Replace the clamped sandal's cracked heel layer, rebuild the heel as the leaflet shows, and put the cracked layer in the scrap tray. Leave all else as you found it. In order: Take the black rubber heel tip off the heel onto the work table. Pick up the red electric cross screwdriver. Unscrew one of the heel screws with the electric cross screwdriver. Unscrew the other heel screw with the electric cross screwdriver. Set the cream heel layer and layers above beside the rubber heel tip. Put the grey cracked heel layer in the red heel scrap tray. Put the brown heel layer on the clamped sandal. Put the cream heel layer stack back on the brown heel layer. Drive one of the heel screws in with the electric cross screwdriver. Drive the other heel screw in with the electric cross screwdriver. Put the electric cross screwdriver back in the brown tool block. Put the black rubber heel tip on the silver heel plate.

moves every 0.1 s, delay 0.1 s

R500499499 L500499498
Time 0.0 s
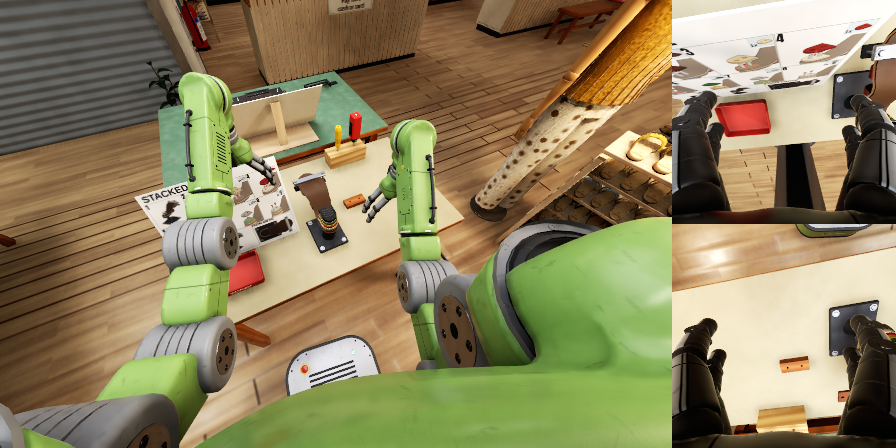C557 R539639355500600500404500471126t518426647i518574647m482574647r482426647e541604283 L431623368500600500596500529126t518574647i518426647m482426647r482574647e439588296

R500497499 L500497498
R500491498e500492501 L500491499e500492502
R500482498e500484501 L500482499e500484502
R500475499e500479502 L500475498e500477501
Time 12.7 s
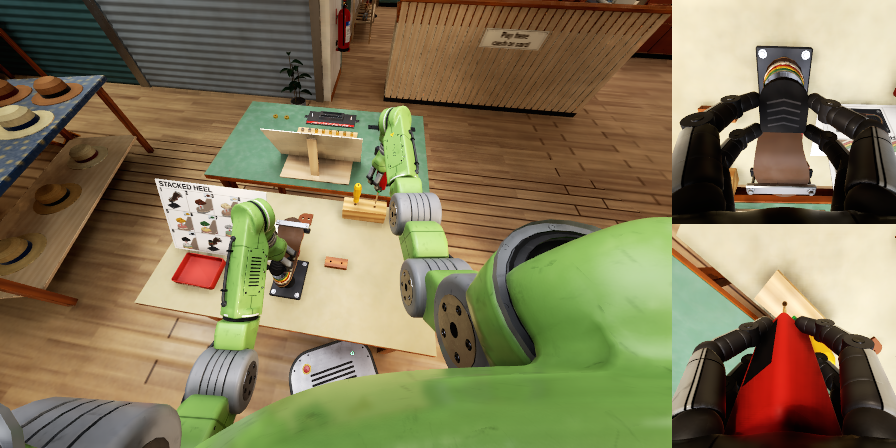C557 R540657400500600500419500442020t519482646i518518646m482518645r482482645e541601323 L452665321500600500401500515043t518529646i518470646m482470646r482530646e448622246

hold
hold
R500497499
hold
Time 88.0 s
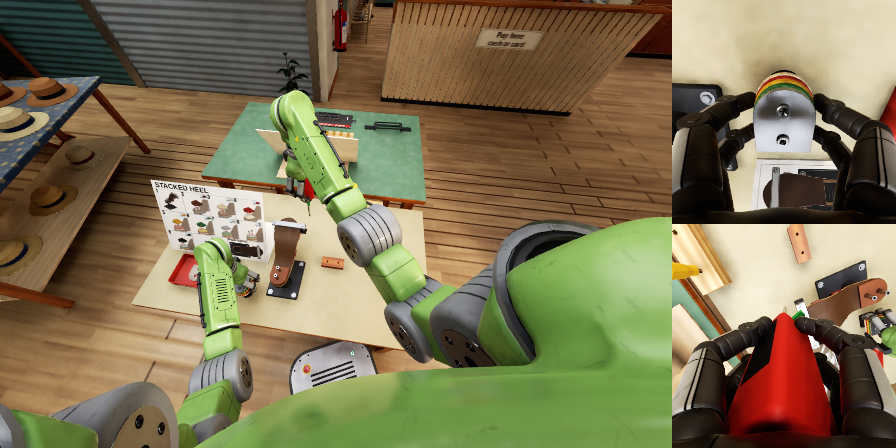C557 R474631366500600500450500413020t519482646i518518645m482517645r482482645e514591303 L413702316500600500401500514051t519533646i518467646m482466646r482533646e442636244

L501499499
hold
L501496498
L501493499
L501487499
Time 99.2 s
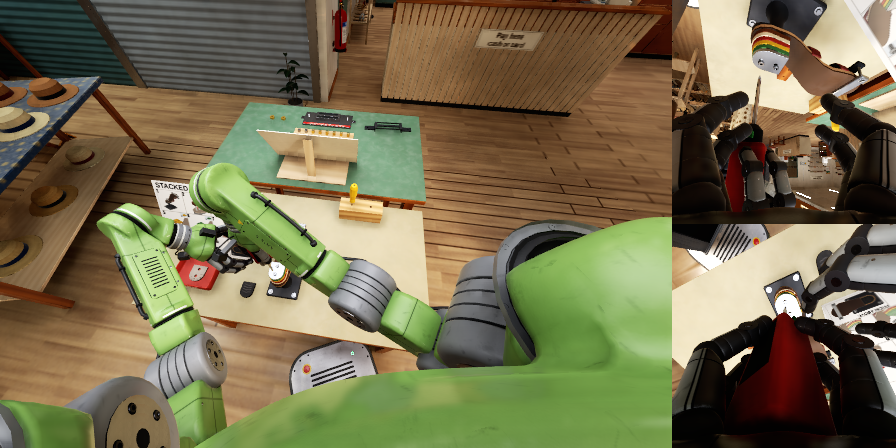C557 R449634315500600500413500550020t520482646i518518645m482517645r482482646e510600278 L431643321562577517473500596070t519543646i518457646m482457646r482543646e435615249

hold
hold
hold
hold
hold
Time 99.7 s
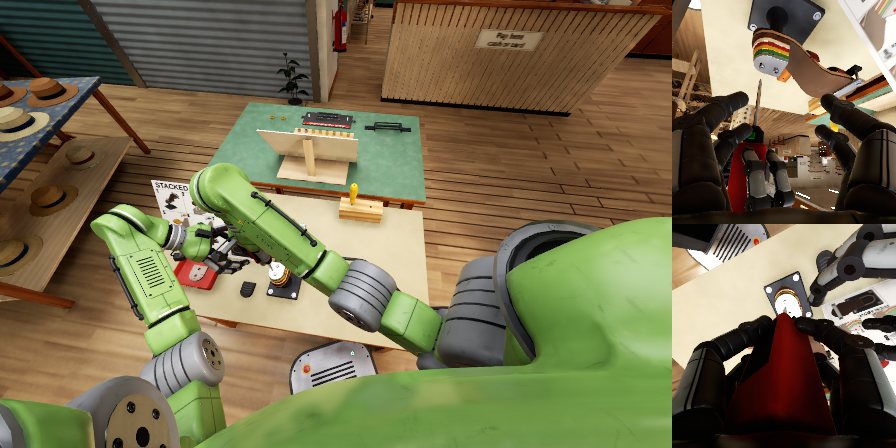C557 R449634315500600500413500550020t520482646i518518645m482517645r482482646e510600278 L429643321562577517473500596070t519543646i518457646m482457646r482543646e434614249

L502499500
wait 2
Rt498520491r500532484
hold
R501499499 L500500499t500497500i500503500m500503500r500497500
R501504498 L492503497i500504500m500504500r500496500
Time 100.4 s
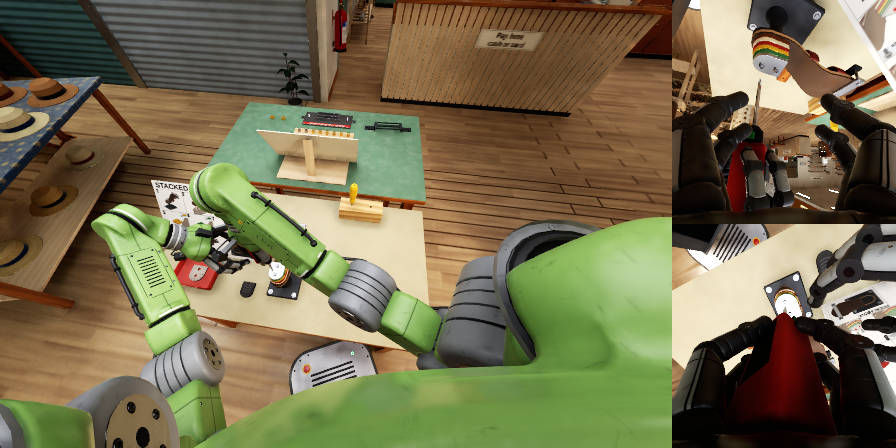C557 R449634315500600500413500550020t520482646i518518645m482517645r482482646e510600278 L430643321562577517473500596070t519543646i518457646m482457646r482543646e434614249

R501508498 L482506494t500493499i500510499m500510499r500490499
R501510498 L471512491499498501500t500499500i500501500m500501500r500499500
R501509499e500507499 L465517489498495502500t500494500i500507500m500507500r500493500
R501508499e502504499 L476518492496490504500t500501501i500497501m500497501r500503501e493503500
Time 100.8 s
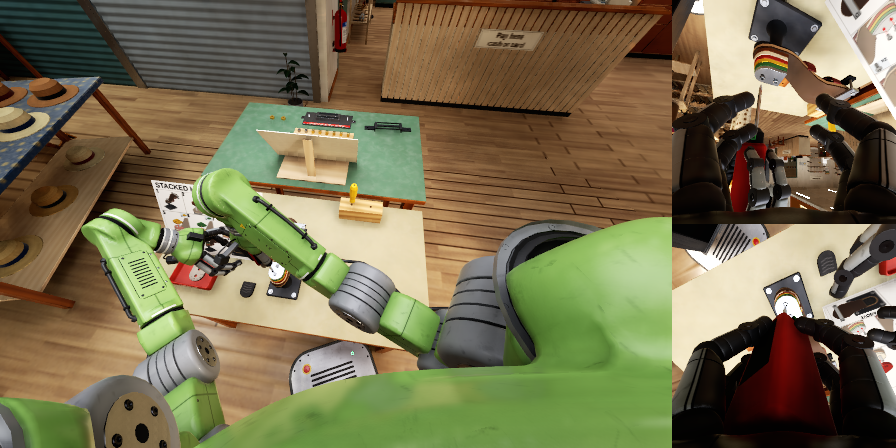C557 R448638315500600500413500550020t520482646i518518645m482517645r482482646e510603278 L422647319561577517472501596058t519538646i518464646m482464646r482536646e431612250

R501507499 L491517495493486507500
R502505499 L500515498492485508500
R503505499 L503515498492485508500i500498500
R502506499 L503515499493484507500
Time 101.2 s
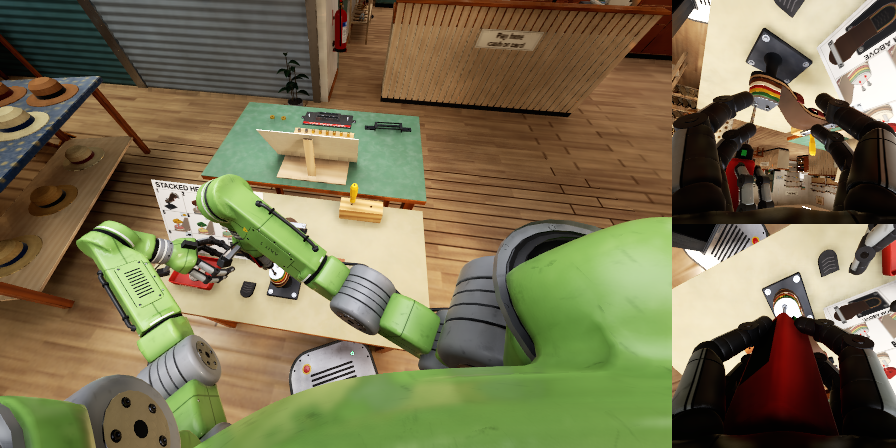C557 R448641315500600500413500550020t520482646i518518645m482517645r482482646e511604277 L415654317552583520455506589061t519538647i518462647m482461647r482539647e433616247

R501508499e502501499 L501515500493485507500e508518495
L500509500495491504500e504512498
L500503500e501504500
Le500500500
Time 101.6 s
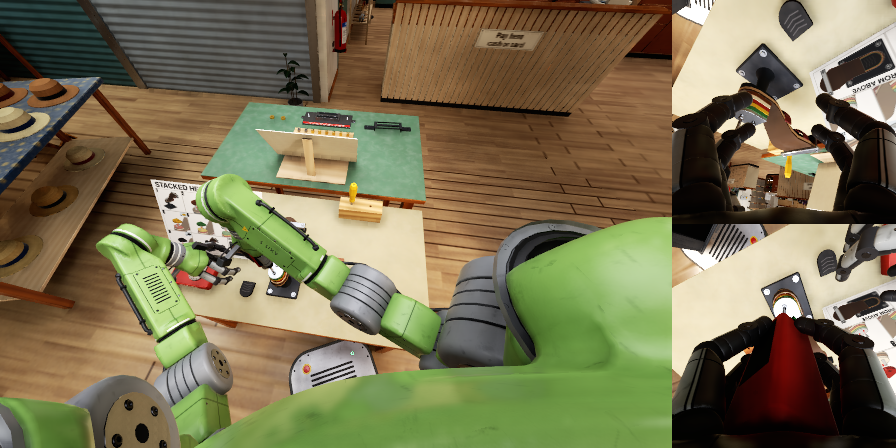C557 R448640316500600501413499550020t520482646i518518645m482517645r482482646e510603278 L414659318540589521438510578062t519539647i518461647m482461647r482539647e435622246

hold
hold
hold
hold
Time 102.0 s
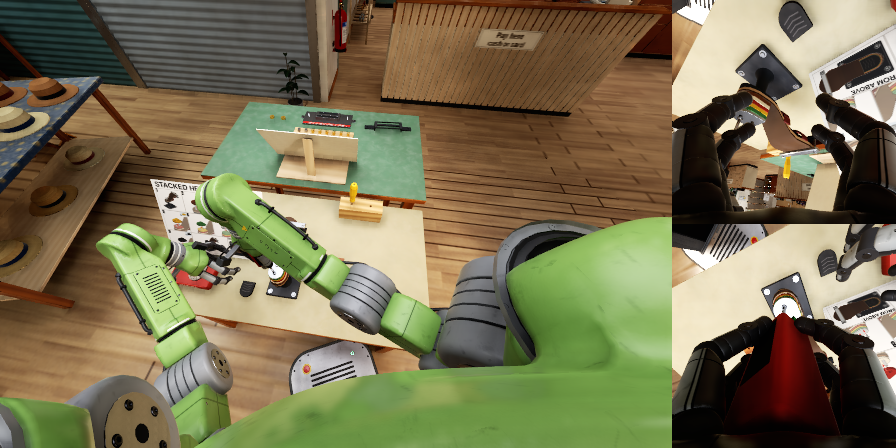C557 R448640315500600501413500550020t520482646i518518645m482517645r482482645e510603278 L414660318540589521438510578062t519539647i518461647m482461647r482539647e435622246

hold
L501500500500499501500
R502507499 L501506500497493503500
R502508499 L501513499494487506500
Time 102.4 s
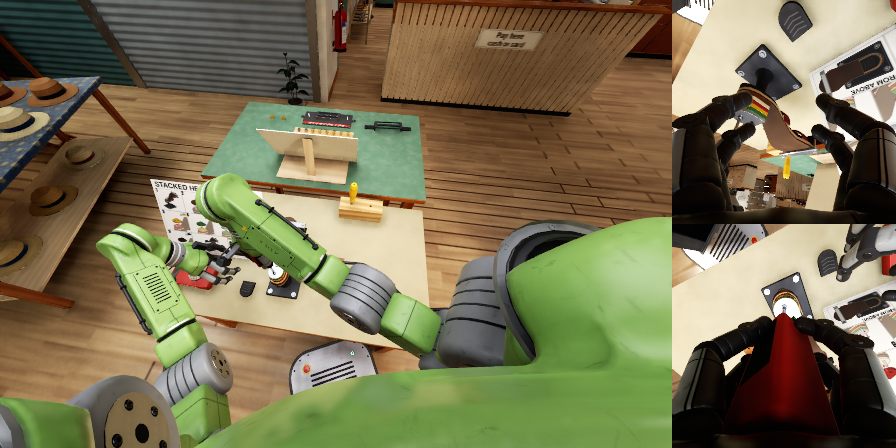C557 R448641315500600501413500550020t520482646i518518645m482517645r482482645e510603278 L414660318540589521437509577062t519539647i518461647m482461647r482539647e436622245

L501515499493485507500
Rt499521491m500469483 L501516500492485507500
L501516500492484507500
R502508499 L500516500493484507500
